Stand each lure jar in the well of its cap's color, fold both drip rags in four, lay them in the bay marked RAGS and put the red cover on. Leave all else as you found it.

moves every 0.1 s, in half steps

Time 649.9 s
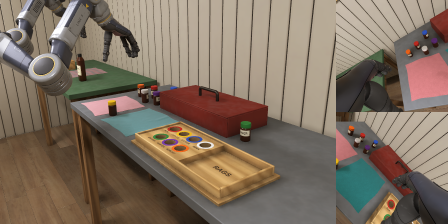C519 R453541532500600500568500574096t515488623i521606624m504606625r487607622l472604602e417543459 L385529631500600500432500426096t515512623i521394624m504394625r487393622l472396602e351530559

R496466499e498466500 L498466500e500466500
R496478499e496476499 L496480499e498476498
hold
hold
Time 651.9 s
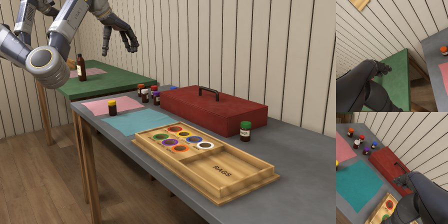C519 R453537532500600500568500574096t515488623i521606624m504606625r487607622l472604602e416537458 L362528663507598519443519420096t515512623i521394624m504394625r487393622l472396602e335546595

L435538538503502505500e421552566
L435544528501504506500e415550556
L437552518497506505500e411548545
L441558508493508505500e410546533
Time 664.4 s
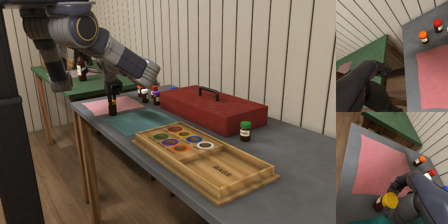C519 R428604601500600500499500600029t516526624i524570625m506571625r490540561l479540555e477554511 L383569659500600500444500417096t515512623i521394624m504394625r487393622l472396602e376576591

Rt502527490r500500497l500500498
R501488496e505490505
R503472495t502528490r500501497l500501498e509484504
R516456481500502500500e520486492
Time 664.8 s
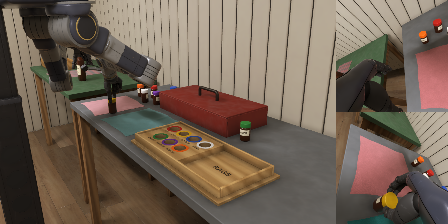C519 R429600601500600500499500600029t516526624i524570625m506571625r490540558l479540553e478552512 L383569659500600500444500417096t515512623i521394624m504394625r487393622l472396602e376576591

R537446460500508500500e536492473
R555454440500512500500r499501499l500501499e546502452
R568474424500514500500e546512432
R574488417498516500500e543518419
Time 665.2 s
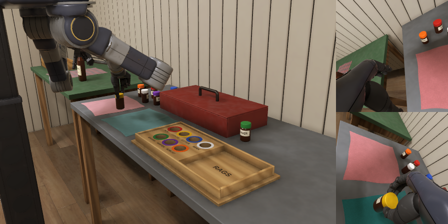C519 R442592587500600501509499600029t516526624i524570625m506571625r490541557l478541552e487553501 L383569659500600500444500417096t515512623i521394624m504394625r487393622l472396602e376576591

R576490417498516500500r500501499l500501499e538518414
R576492417498514500500e533516409 L498498498
R576492417498514500500e527512406
R576492417498516500500e519508404
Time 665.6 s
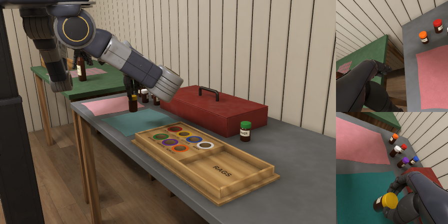C519 R459591569500600500520500598029t516526624i524570625m506571625r490542556l478542551e494557480 L383569659500600500444500417096t515512623i521394624m504394625r487393622l472396602e376576591

R576492417498516500500e514506401
R576492415498516500500e506504399
R576490415498516500500e500500398
R576490417500516500500e494494399
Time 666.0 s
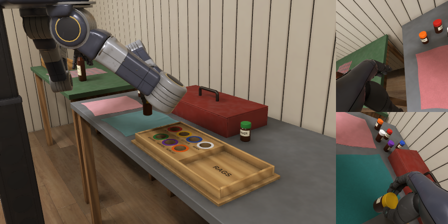C519 R476589551500600500532500595029t516526624i524570625m506571625r490542556l478542551e495558458 L383569659500600500444500417096t515512623i521394624m504394625r487393622l472396602e376576591

R576492417500514500500
R576490417498514500500
R576490419498516500500
R576490419498516500500e474480417
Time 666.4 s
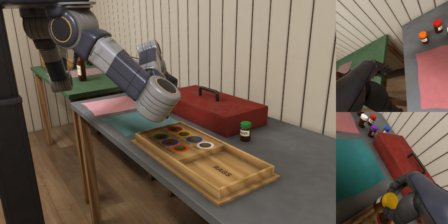C519 R493587534500600500543500590029t516526624i524570625m506571625r490542556l478542551e491556436 L383569659500600500444500417096t515512623i521394624m504394625r487393622l472396602e376576591

R576490417500516500500e469476420
R573500423500514500500e463484431
R565516432498514500500e462494447
R547530450498510500500e466502465
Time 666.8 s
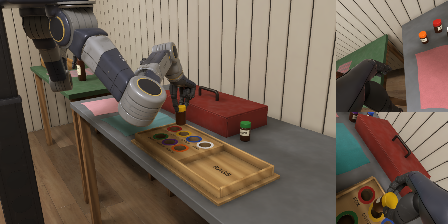C519 R509589518500600499553500585029t516526624i524570625m506571625r490542556l478542551e482553421 L383569659500600500444500417096t515512623i521394624m504394625r487393622l472396602e376576591

R521536476e475510483
R506528491e487510495
R500514498e496504497
R498502500
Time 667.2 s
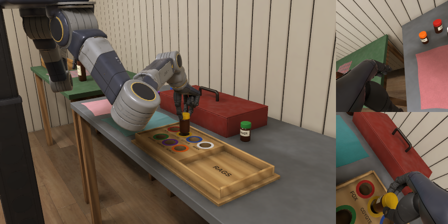C519 R511594516500600499553501585029t516526624i524570625m506571625r490542556l478542551e479554418 L383569659500600500444500417096t515512623i521394624m504394625r487393622l472396602e376576591

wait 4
R498498500
hold
hold
hold
R496502499
R494506499
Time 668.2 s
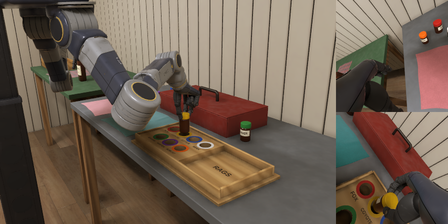C519 R510594516500600499553501585029t516526624i524570625m506571625r490542556l478542551e479554418 L383569659500600500444500417096t515512623i521394624m504394625r487393622l472396602e376576591

R496508497
R498508498
R498508498
R498508498
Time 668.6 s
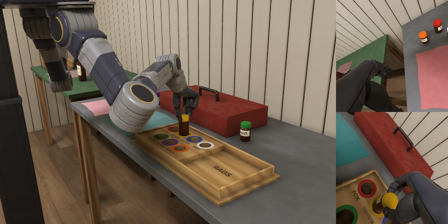C519 R510596516500600499553501585029t516526624i524570625m506571625r490542556l478542551e478555418 L383569659500600500444500417096t515512623i521394624m504394625r487393622l472396602e376576591

R498510498
R498510498
R500508500
R500508500
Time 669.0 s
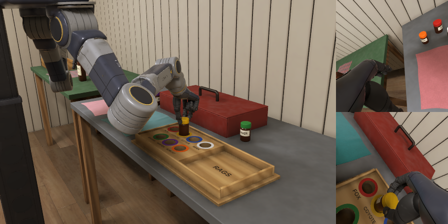C519 R510599516500600499553501585029t516526624i524570625m506571625r490542556l478542551e477556418 L383569659500600500444500417096t515512623i521394624m504394625r487393622l472396602e376576591

R498510500
R498510498
R498508498
R498506498
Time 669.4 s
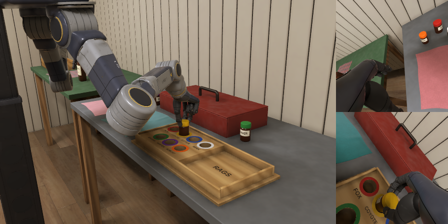C519 R510601516500600499553501585029t516526624i524570625m506571625r490542556l478542551e476557419 L383569659500600500444500417096t515512623i521394624m504394625r487393622l472396602e376576591

hold
R498500498t500521493i499489497m499488496r500501500
Rt500507498i500496499m500496499
R498500500t500499500i500501500m500501500r500499500
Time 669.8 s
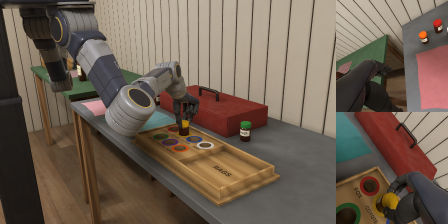C519 R510602516500600499553501585030t515525624i524569625m506571625r490543556l478542551e475557418 L383569659500600500444500417096t515512623i521394624m504394625r487393622l472396602e376576591

Rt501498500i500503500m501502500r500499500
Rt501498500i499504500m500504500
Rt500497500i500504500m500504500
Rt500497500
